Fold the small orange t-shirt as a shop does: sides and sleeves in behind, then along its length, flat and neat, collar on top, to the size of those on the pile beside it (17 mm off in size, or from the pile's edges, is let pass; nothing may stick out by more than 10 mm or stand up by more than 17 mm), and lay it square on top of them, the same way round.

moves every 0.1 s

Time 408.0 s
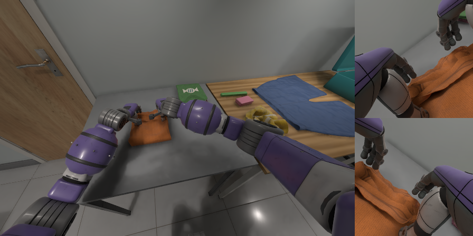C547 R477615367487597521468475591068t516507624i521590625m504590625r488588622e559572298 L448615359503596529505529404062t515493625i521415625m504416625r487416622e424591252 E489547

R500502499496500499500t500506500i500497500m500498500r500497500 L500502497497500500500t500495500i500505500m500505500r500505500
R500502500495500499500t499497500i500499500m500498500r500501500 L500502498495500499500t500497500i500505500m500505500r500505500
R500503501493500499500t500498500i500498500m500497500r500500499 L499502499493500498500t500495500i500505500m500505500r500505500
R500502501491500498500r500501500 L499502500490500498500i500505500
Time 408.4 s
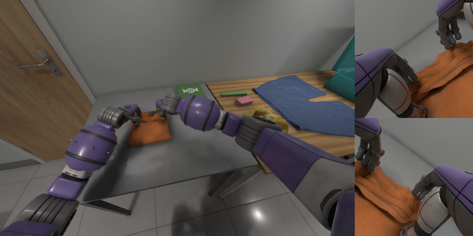C547 R477616366489599512467485593064t515508624i521587625m504587625r488587621e557570300 L448616358505598520506520402049t515487625i521422625m504423625r487423622e424590254 E489547

R500503501491500498500i500499500r500499500 L500503501488500498500t500496500i500504500m500503500r500503500
R500503502491500498500m500499500 L500504501487500498500t500496500
R500504501490500498500t500501500 L500503502487500497500t500495500
R500503501491500498500i500499500m500499500 L500502502488500497500i500503500m500502500r500505500
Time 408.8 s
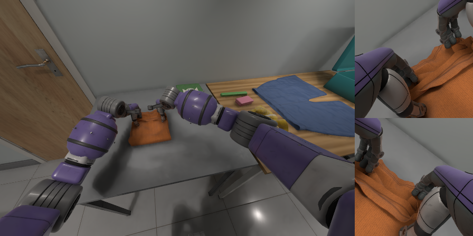C547 R478618366492600498467499594063t515508624i521586625m504586625r488586622e553567302 L448618358509600502506501400042t515482625i521425625m504425625r487425622e426586261 E489547

R500502501493500499500 L499502501490500498500t500491498i500507499m500504499r500507500
R500501501494500499500 L500501501493500499500t501488498i500509499m500505499r500507500
R500501501495500499500 L500501501495500499500t500492498i500506499r500505500
Lt500498500m500503500r500504500
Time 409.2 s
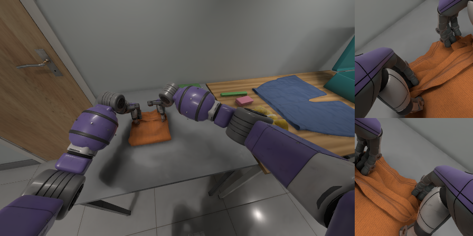C547 R478618366493599490467508594062t515508624i521586625m504586625r488586622e550565303 L448618358511599491506491401024t516472623i521434624m504430624r487433622e427582266 E489547

Lr500504500
Lt500503501i500500501
Lm500501501r500502500
Lr500502500
Lm500502500r500502500
Li500501500r500502500
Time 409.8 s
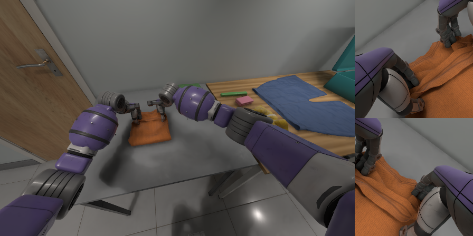C547 R478618366493599490467508594062t515508624i521586625m504586625r488586622e550565303 L448618358511599491506491401026t515474624i521434625m504433625r488438622e427582266 E489547

R500499499503500501500 L500499501499500500500i500499500m500501500r500499500
R500498499506500501500t500501500i500498500m500498500r500498500 L500499502497500500500t500501500i500497500m500498500r500494500
R501498498507500501500t500505500m500499500r500494500 Lt500502500i500496500m500496500r500492500
R501498497507500501500t500509500i500496500m500498500 Lt500502501r500493500
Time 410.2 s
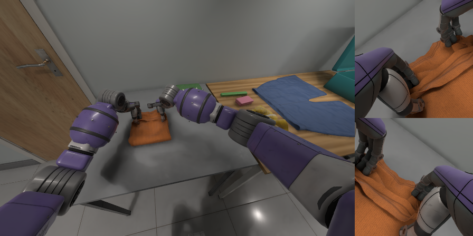C547 R478618366492600497467500594060t515510624i521584625m504585625r488584622e553567302 L448618358511599489506488401029t515475624i521432625m504432625r487433622e428581267 E489547

R501498497506500501500i500496500m500498500r500495500
R501498497505500501500t500506500i500496500m500497500r500497500e508501499
R501499497503500501500t500505500i500496500m500496500r500496500
R500500497503500501500t500505500i500496500m500496500r500496500
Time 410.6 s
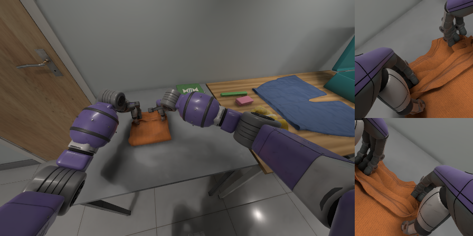C547 R478617365491599504467493594047t516518624i521580625m504582625r488578622e556568302 L448618358511599489506488401032t515477625i521430625m504430625r487429622e428581267 E489547

R501500497503500501500t500505499i500496499m500496499r500496500
R501500497503500501500t500505499i500495499m500495499r500495500 Lt500498500i500502500m500502500r500502500
R501499498503500501500t500504499i500496500 L500500499501500500500t500494499m500501500r500506500
R501500498503500501500t500503500i500497500m500497500r500497500 L500500498502500500500t500490498i500504499m500502500
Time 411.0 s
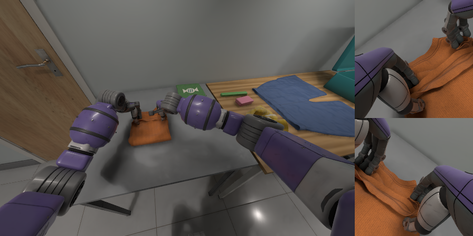C547 R478617364489599508467489594037t516524624i521575625m504577625r488574622e558569300 L448618358511599489506488401030t515476625i521431625m504431625r487431622e427581267 E489547

R501499497503500500500i500498500m500498500r500497500 L500499497503500500500i500504499r500504500
R501500497502500500500t500503500i500497500m500497500r500497500 L500499497505500501500r500502500
R501500497502500500500r500497500 L500499497507500501500t500497500m500501500e493506489
R501500498502500500500t500503499i500497500m500497500 L500499496507500502500t500498500i500501500r500501500
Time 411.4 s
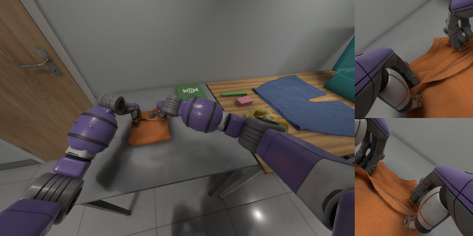C547 R479617363489599513467484593030t516527623i521571625m504573624r488570622e560570299 L448618357510599497506496400018t515467623i521435624m504432625r487436622e426584263 E489547

R501500498502500501500t500503500r500497500 L500498496508500502500i500501500m500501500r500501500
R501500498502500501500i500498500m500498500 L500499496508500501500t500498500i500502500m500502500r500502500
R501499498502500500500i500498500m500498500 L501498497508500501500
R501499498502500500500t500502500i500498500m500497500r500498500 L501498497508500502500i500502500m500502500r500502500
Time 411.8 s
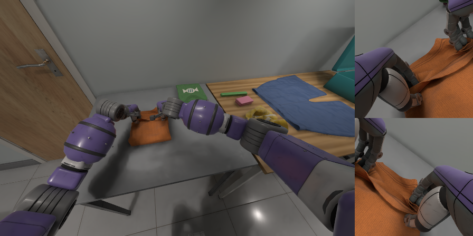C547 R479616362488598516467481593025t516530623i521569625m504571624r488567622e561571299 L448617356508599507506507400014t516465623i521437624m504434625r488437622e424587258 E489547

R501499498i500498500r500498500 L501499497507500502500t500498500i500502500m500502500r500502500
R501499498t500503499i500498499m500498500r500497500 L500498497505500501500
R501499499i500498499m500498500 L500498498i500502500m500502500r500502500
R501499499i500498500 L500499499t500498500r500502500
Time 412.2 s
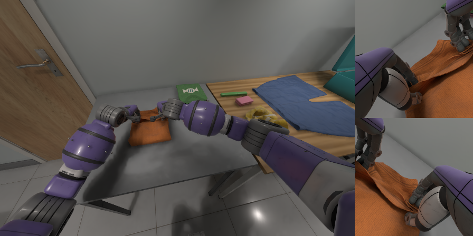C547 R479616362488598517467480592020t516532623i521566624m504568624r488564622e562572298 L448616355505599516506516401010t516463623i521439624m504436625r488440622e423589254 E489547

L500500499i500502500m500502500
Rr500499500 Lt500498500r500502500
Rt499501500m500499500 Li500502500m500502500
Ri500499500r500499500 Lt500498499r500502500
Rr500499500 Lt500498499i500502499m500502499
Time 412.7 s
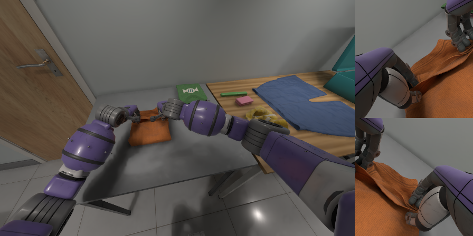C547 R480616361488598517467480592016t515534622i520564625m504566624r488563622e562572298 L448616355505599516506515401004t516460623i521442625m504439625r488443622e423589254 E489547

Rt500501500m500499500 Li500502500r500502500
Ri500499500r500499500 Lm500501500r500501500
Rt500501500
Rm500499500r500499500 Lt500499500
Rt500501500i500499500r500499500 Lm500501500
R499500501498500500500 Lt500498500r500501500
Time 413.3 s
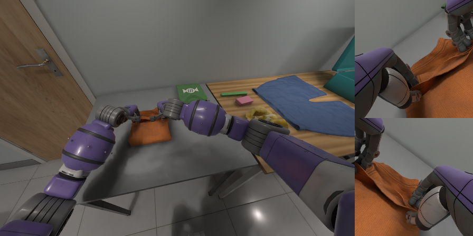C547 R480616361488598516467480592013t516535622i520563625m505565625r488562622e562572298 L448616355505599516506515401002t516459623i521443625m504440625r488444622e423589254 E489547

R499498503494500499500t500498501i500501500r500501500 L500502501
R499497505493500499500t500493502i501504501m500502501r500505500 L500503501i500502500m500501500
R499498504497500499500t500491502i501505501m499503501r500507500 Lr500501500
R499499502501500500500t500491501i500506501m500505501r500507500 Lt500498500i500502499
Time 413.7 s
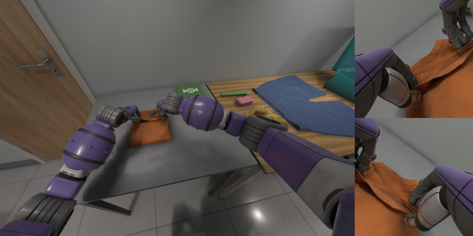C547 R479615363489599510467487593023t515528624i521567625m504567625r488567622e560569300 L448617355505599516506515401002t516459623i521443625m504441625r488445622e423589254 E489547

R499498501502500500500i500504500m500504500 Li500502499m500501500r500501500
R499498502502500500500m500502500 Lt500497499
R499498502t500496500i500503500m500503500r500503500 Li500503499r500501500
Ri500503500m500503500r500503500 Lt500497499m500502499
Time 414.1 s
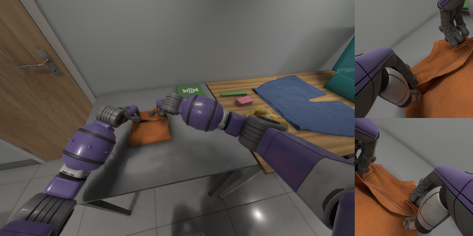C547 R479614363489599512467485593033t515523624i521571625m504571626r487571622e560569300 L448617355506599516506515401001t516459623i521443625m504441625r488446622e423589254 E489547

R500498501501500501500t500495500i500504500m500504500r500504500 L500499500
R499498501 L500497500
R499499501501500500500t500496500i500503500m500503500r500504500 L500495499m500501500
R499499500t500497500i500503500m500503500 L500493498
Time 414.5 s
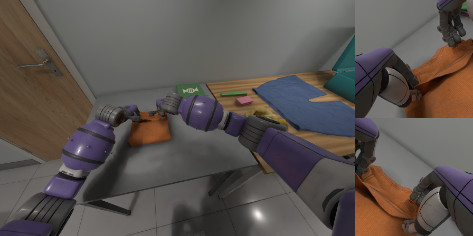C547 R478614364488598514467483593040t515519624i521574625m504574626r487575622e560569300 L448616355505599516506515401001t516458623i521443625m504442625r488447622e423589254 E489547

R500499500 L501492497
R501498499t500498500i500503500m500503500r500502500 L501491496
Rm500502500 L501491496
R500499499499500500500t500498500i500502500m500502500r500503500 L501491496
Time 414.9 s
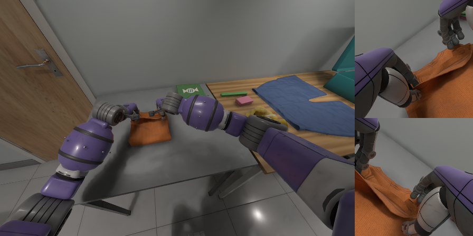C547 R479613364489598514467483593047t515516624i521578625m504578626r487578622e560569300 L449611353506599516506516401001t516459623i521443625m504442625r488447622e422589254 E489547

R500499499t500498500 L501492496
R500499499499500500500t500498500i500501500m500501500 L500494497
Ri500501500 L500496498
L500498499
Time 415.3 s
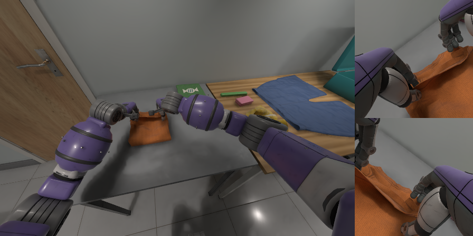C547 R479613363489599513467484593049t515514624i521579625m504579626r487580622e560569300 L449609352505599516506515401001t516459623i521443625m504442625r488447622e421589254 E489547

hold
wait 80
R500498499t500499500i500501500m500501500r500501500 L500498499
R500497498t500498500i500502500m500503500r500502500 L500496498
R501495498499500500500t500497500i500503500r500503500 L500493496
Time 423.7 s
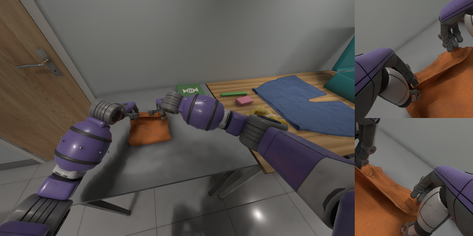C547 R479612363489599512467484593052t515514624i521580625m504580626r487581622e560569300 L449608352505599516506516401001t516459623i521443625m504442625r488447622e421589254 E489547

R501494497 L501490495
R501492496499500500500t500496500i500504500m500503500r500504500 L501488494
R501491495499500499500t500498500i500502500m500502500r500502500 L501486494
R501491495499500499500t500495500i500504500m500505500r500505500 L501486494
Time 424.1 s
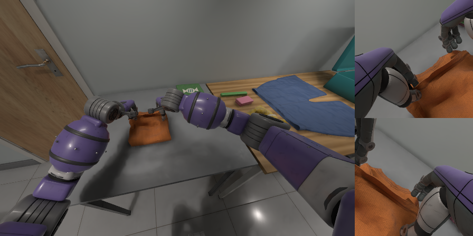C547 R479609361489599511467486593059t515510624i521584625m504584626r487585622e561568301 L449603349506599516506516401001t516459623i521443625m504442625r488447622e420588253 E489547

R501491495t500498500i500502500m500502500r500502500 L501487493
R501492496499500500500t500495500i500505500m500505500r500504500e503494503 L501488494
R501493496498500500500t500498500i500502500m500502500r500502500 L501489495
R501495497t500496500i500503500m500503500r500503500 L500492496
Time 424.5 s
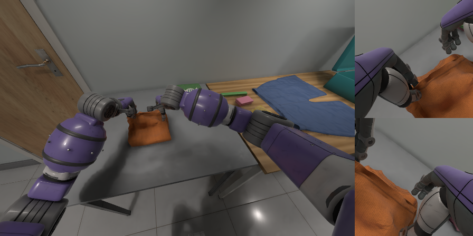C547 R480606359489599509467488594067t515506624i521588626m504588626r487589622e563566302 L450598347505599516506516401001t516459623i521443625m504442625r488447622e419587254 E489547

L500495498
R500498500 L500497499
R500499500m500501500
hold
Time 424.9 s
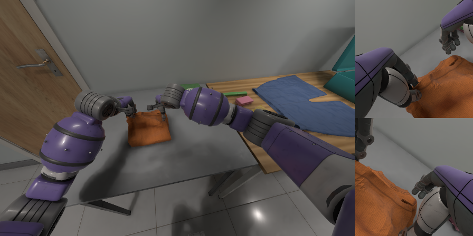C547 R480605359489599509467488594071t515504624i521590626m504590626r487590622e563566302 L450596346506599516506515401001t516459623i521443625m504442625r488447622e419587254 E489547

hold
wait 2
R499500500499500500500 L500499499
R499499499498500499500i500501500m500501500r500501500 L501497497
R498498499497500499500 L501495494
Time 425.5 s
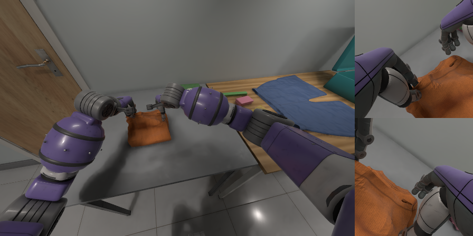C547 R480605359490599508467489594071t515503624i521590626m504590626r487590622e562565302 L450596346505599516506515401001t516459623i521443625m504442625r488447622e419587254 E489547

R497498499495500499500t500499500i500502500m500501500r500502500 L501493493
R496498499494500499500m500501500 L502492492
R497498500494500499500t500498500m500501500 L502492491
R496497499494500499500 L502492491
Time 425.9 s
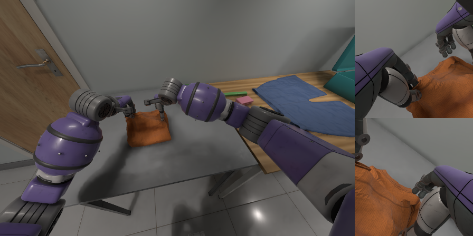C547 R478604358491600499467498594074t515502624i521591626m504591626r487592622e559564303 L450593342505599516506516401001t516459623i521443625m504442625r488447622e418587253 E489547

R497498498495500499500m500501500 L502492492
R498498499496500499500 L501494494
L501496496
R499499500499500500500
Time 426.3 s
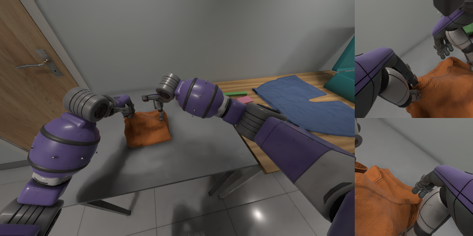C547 R477603357492599493467504594075t515501624i521592626m504592626r487592622e557562304 L451590339505599516506516401001t516459623i521443625m504442625r488447622e417587253 E489547

hold
hold
hold
hold
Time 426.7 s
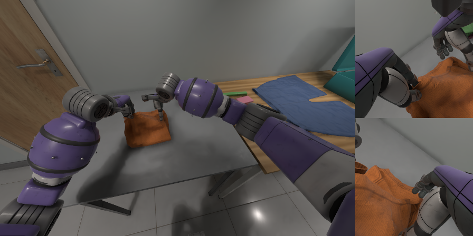C547 R477603357492599493467504594075t515501624i521592626m504592626r487592622e557562304 L451590339505599516506515401001t516459623i521443625m504442625r488447622e417587253 E489547

hold
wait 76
R498501502499500499500
R496501504497500499500i500501500m500501500r500502499
R493502506495500499500
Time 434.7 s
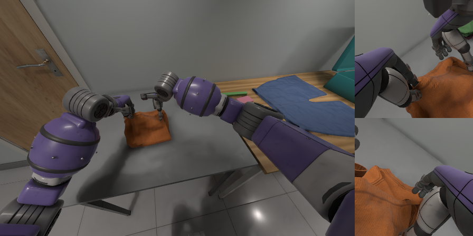C547 R476603358493599490467507594076t515501624i521592626m504592626r487593622e555562305 L451590339505599516506515401001t516459623i521443625m504442625r488447622e417587253 E489547

R492502509493500499500t500499500i500502500m500501500
R490503510491500498500
R490503510491500498500m500501500
R491504509492500498500
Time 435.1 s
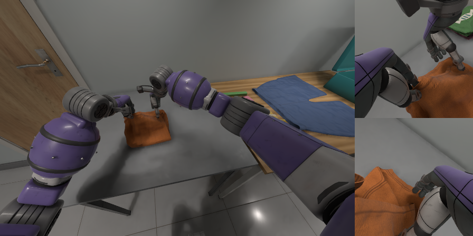C547 R472605362496597477467520592078t515500624i521594626m504593626r487594621e545558306 L451590339505599516506515401001t516459623i521443625m504442625r488447622e417587253 E489547

R493504508493500499500
R495506506493500499500
R496508505493500499500r500499500
R496510505493500498500t501505500i499498500m500499499
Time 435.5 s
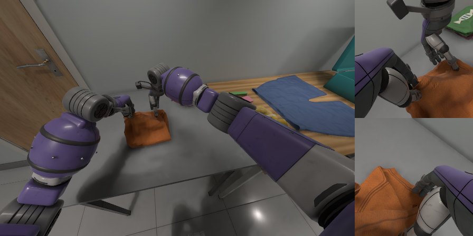C547 R470607364497595468467530590078t514500624i521594626m504594626r487594621e535555307 L451590339505599516506515401001t516459623i521443625m504442625r488447622e417587253 E489547

R497511504494500498500t501501500m500498500
R497511503494500499500t500504500
R498511503495500499500t500499500r500499500
R498508502496500499500
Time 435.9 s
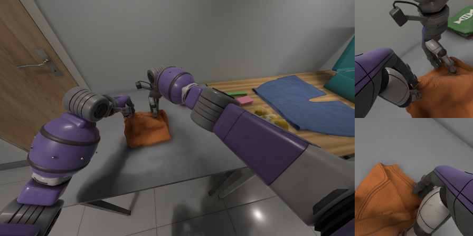C547 R469612365500591458468540586074t515503624i521592626m504592625r487593621e523550305 L451590339505599516506515401001t516459623i521443625m504442625r488447622e417587253 E489547

R500506501t500501500i500498500m500498500r500497500
R500503501499501500500t500504500i500499500m500499500
R501502500t500508500i500497500m500498500r500495500
R500501499t500503500i500496500m500496500
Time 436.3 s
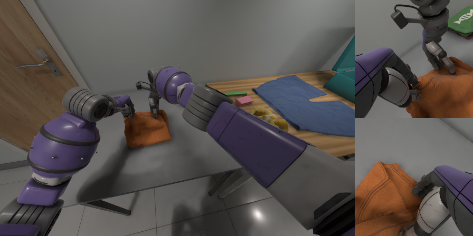C547 R469613365499590457469541586067t515508624i520589626m504590625r487589621e518548303 L451590339505599516506515401001t516459623i521443625m504442625r488447622e417587253 E489547

R502502499t500502500i500498500m500498500r500495500e507501504
R501502499t500506500i500496500m500497500e508499504
R502501499t500504500m500496500r500495500e510501504
R501500498i501496500m500495500e510503503
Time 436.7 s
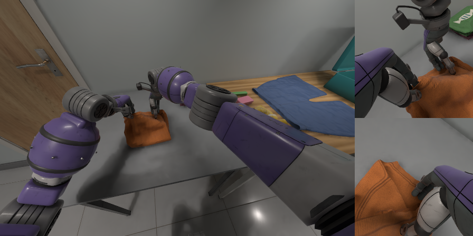C547 R469613364499590457469541586058t515512625i520585626m504585626r487583621e521548305 L451590339505599516506515401001t516459623i521443625m504442625r488447622e417587253 E489547

R501500498501500500500t500503500i501496500m500495500r500495500e509503504
R501501498i500496500m500495500e509502503
R501501498t500503500i500495500m500495500r500495500
R501500498t500504500i500495500m500495500
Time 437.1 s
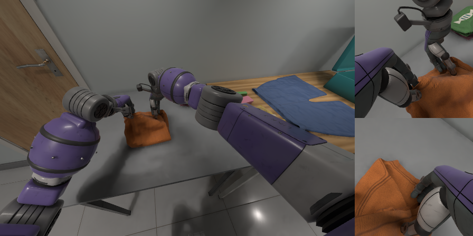C547 R470614364500591458469540586050t515515625i521580626m504580626r487579621e525549306 L451590339506599516506515401001t516459623i521443625m504442625r488447622e417587253 E489547

Ri500495500m500495500r500495500
R501500499501500500500t500504500i500495500m500495500r500496500
R501500498t500504500i500495500m500494500r500496500
R501499498t500504500i500494500m500495500r500496500
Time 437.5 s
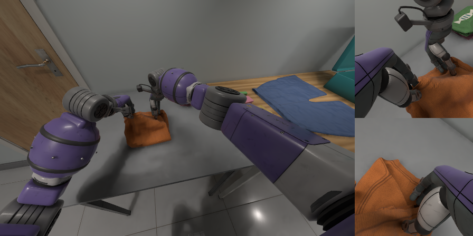C547 R470614363500591458469539586039t515519625i521574626m504573626r487574621e528550306 L451590339506599516506515401001t516459623i521443625m504442625r488447622e417587253 E489547

R501499498t500504500i500494500m500494500r500496500
Rt500504500i500495500r500496500
R501500499t500505500i500494500m500494500r500496500
R500500498t500505500r500496500
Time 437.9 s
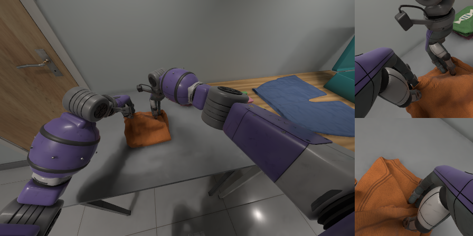C547 R470614362500591458469539586026t515525625i521566626m504566626r487568621e529550307 L451590339505599516506515401001t516459623i521443625m504442625r488447622e417587253 E489547

R501500498t500505500i500495500m500495500r500496500
R501499498t500505500r500496500
Rt500502499m500499499r500494500
Rt500506498i500496499m500497499r500492500
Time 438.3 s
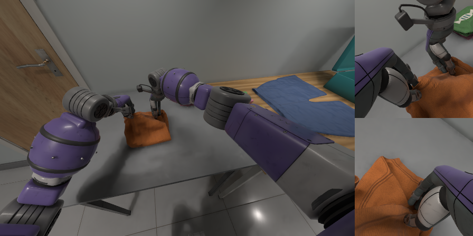C547 R471613361500591458469539586017t515530624i521562626m504562625r487562621e531550307 L451590339505599516506515401001t516459623i521443625m504442625r488447622e417587253 E489547

Rt500510497i500493498m500496499r500493500
Rt501510498
hold
Rt500502500m500499500r500498500
